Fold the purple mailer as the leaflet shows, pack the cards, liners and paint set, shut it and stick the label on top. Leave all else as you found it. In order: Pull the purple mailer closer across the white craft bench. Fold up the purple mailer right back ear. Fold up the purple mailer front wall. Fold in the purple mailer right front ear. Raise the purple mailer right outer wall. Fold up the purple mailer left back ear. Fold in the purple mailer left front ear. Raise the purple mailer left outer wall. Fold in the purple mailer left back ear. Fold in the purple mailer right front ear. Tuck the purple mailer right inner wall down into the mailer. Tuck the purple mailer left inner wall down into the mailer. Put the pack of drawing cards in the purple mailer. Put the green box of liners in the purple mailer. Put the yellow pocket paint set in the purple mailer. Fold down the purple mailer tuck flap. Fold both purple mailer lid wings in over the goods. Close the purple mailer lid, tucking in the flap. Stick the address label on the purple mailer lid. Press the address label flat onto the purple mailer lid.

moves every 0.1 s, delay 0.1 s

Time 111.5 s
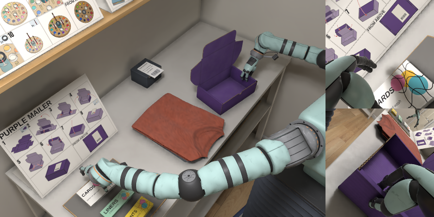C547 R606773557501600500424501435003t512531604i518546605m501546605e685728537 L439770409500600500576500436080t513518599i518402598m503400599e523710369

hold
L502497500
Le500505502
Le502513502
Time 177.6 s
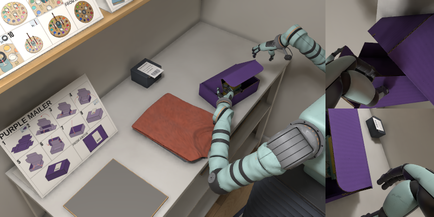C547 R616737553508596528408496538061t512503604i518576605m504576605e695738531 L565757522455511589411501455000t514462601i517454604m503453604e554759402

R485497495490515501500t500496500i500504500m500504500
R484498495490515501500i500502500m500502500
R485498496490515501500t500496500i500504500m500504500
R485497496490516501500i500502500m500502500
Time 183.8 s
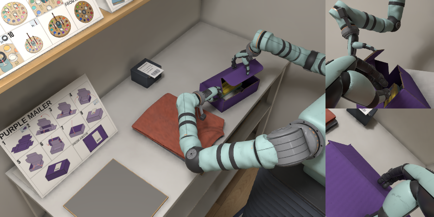C547 R590743538510599487440517578067t513500604i518579605m503579606e666728535 L562760510548577543438564455006t513468603i517451604m503447605e532737409

R501500500502500502500t500502500i500498500 L509511515498501498500t499501502i500502501m500504500e515510522
R501502501507500505500t500507501i500495501m500498500 L507512512t499502502m500504501
R501503500511500508500t500516501i500490501m500495500 L505511507t500494498i500504499m500503499
R501504500513500510500t501528498i499483500m500491499 L502511502t502483494i499511496m500505498
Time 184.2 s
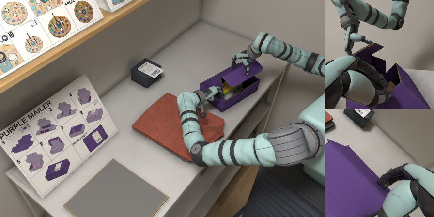C547 R590744539505600494439508579064t512501605i518576606m503579606e667731534 L565765515551576539439565454005t513470604i517452605m503452605e537740418

R501506499514500511500t501520499i500489500m500494500 L501509500t500501500i501500500m500500501
R501507499515500511500t501511498i500492499m500496499 Lt500505502i500497501
R501508499515500511500t500503499i500493499m500495500 Li501497501
R501509499514500511500t500500499i500495499m500496500 Lt500503501
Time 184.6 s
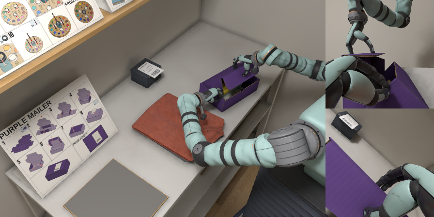C547 R589746539488598515440481578042t513515604i518569606m504571605e674738531 L565767516551576540439565454002t513467604i518453605m503452605e539741419

R502511498514500511500t500501500i500499500m500499500
R503512497515500511500i500503500m500503500 Li500501500
R504514497515500512500i500503501 L502503501499500500500i500501500
R504517496515500512500t501501500i500503500m500503500
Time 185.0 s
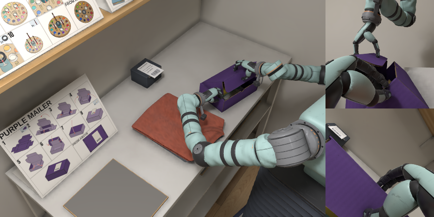C547 R590750538473589536446455571043t512514604i518568605m504570605e682743528 L565767515551576540439565454004t513469604i518452605m503452605e539741419

R505518495513500510500m500501500
R505519494511499508500i500501500m500501500 Lm500503500
R506516495505499504500t501498501i500501500m500501500
R509510498497500498500m500500501e509498500 Lm500503499
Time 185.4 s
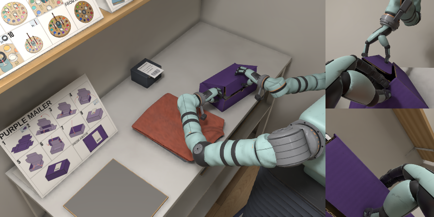C547 R592757536461577550452437561044t512515604i518571606m503572605e690747525 L565767516551576540440565454004t513469604i518453605m503451606e539741419

R512506501491500493500m500498500e507494504 L500499500m500504499
R513504503487500490500e506494505 L498492498
R512503502486500489500i499497501e501495504 L497485497
R507502499486500489500m500496500e495497503 L497481496m500500499
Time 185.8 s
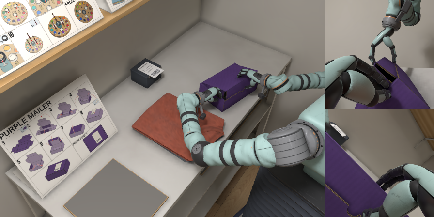C547 R597761536470588538446452569048t513513605i518573606m504573605e693745525 L564765515551576540439565454003t513469604i518453605m503454605e538741419

R504505497485501489500t500501500i499497501e490499502 L498485496m500498500
R502509497486501489500i500497500 L499492497
R501511498489500491500i500497500m500496500
R501511499493500495500
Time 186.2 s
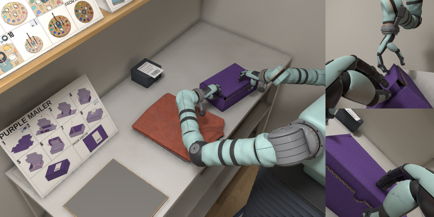C547 R598764535486597519440476577045t513513605i517571606m504571605e690745526 L563761514551576540439564453003t513469604i518453605m503453605e536738417

R501501499496500498500
R501486500498499499500
R501480505499495499500t500497500i500499499
R501485514498490498500m500501500
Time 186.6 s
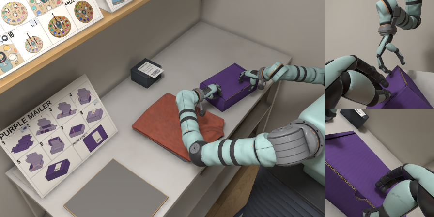C547 R599763535489599513438483577043t513513605i517569606m504568605e689744527 L563761514551576540439564453003t513469604i518453605m503452605e536738417

R501490520496485498500i500502499m499500500
R501493522495484499500i500500499m499500500
R501494522496484499500t500502500i500498500m500499500
R500494521496483499500t500508499i500494500m501497500
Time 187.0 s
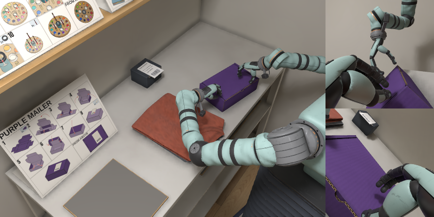C547 R599760544490599505423489562046t513511605i517569605m503568605e694735533 L563761514551576540439564453003t513469604i518453605m503452605e536738417

R500494521496483499500t500500499i500499500m501500500
R500493522496484499500t500509499i500494500m500496500
R501494522496484498500t500499500i500499500m500498500
R500494521496484498500t500504500i500497500
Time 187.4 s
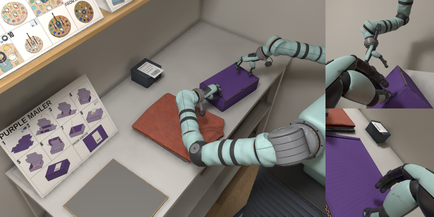C547 R599757554492600496409494541037t513516604i517564605m504566605e696727537 L563761514551576540439564453003t513469604i518453605m503452605e536738417

R500494521496484499500t500498500m500498500
R500495521497484499500
R500495519497485499500t500500501m500499500
R500494517497486499500t500506500i500496500m500499500
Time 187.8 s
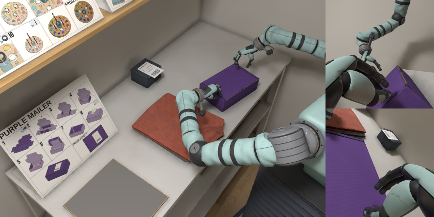C547 R599756563496599489402498518035t513516604i517563605m504564605e692723539 L563761515551576540439564453003t513469604i518453605m503452605e536738417

R500495511498490499500t500502500i500498500
Rt500499500i501500500m500499500
Rt500497500
hold
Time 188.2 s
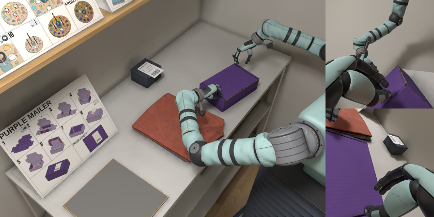C547 R598755567499599486400500506032t513518604i518561605m504563605e686721541 L563761515551576540439564453003t513469604i518453605m503452605e536738417

Ri500501500
hold
hold
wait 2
B502500495
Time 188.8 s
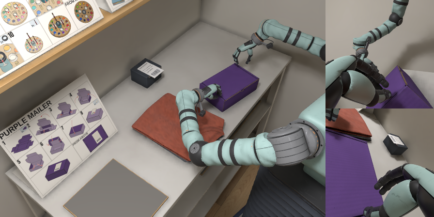C547 R598755567499599486400500506034t513516604i518562605m504562605e687721541 L563761515551576540439564453003t513469604i518453605m503452605e536738417

B508501481
B515502464
L499500502 B520503454
B520503453
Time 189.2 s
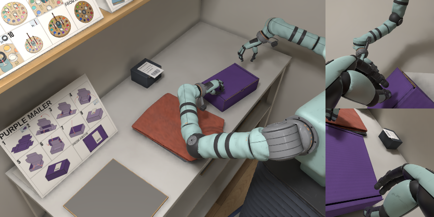C547 R607754573498599486401500514034t513516604i518562605m504562605e691721540 L567761523554576536436565458003t513469604i518453605m503452605e534738426

L500499500 B516502462
B509501479
hold
R502496495
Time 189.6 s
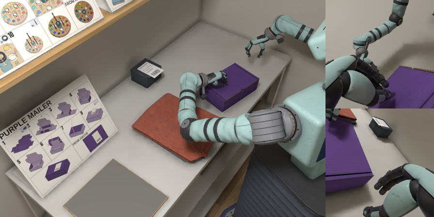C547 R616755582497599486403500523034t513516604i518562605m504562605e699721540 L573761536557577530432564464003t513469604i518453605m503452605e530738443

hold
hold
hold
hold
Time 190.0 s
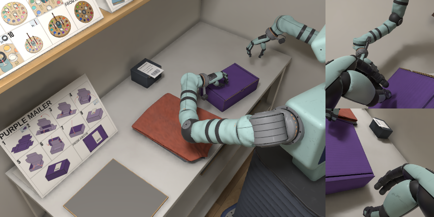C547 R617755580497599486403500523034t513516604i518562605m504562605e699721539 L573761535557576530432564464003t513469604i518453605m503452605e530738443

hold
hold
R490498491500497500500 L495496499499494501500
R478498485500493500500 L489495501497488502500t500501500i500499500m500499500
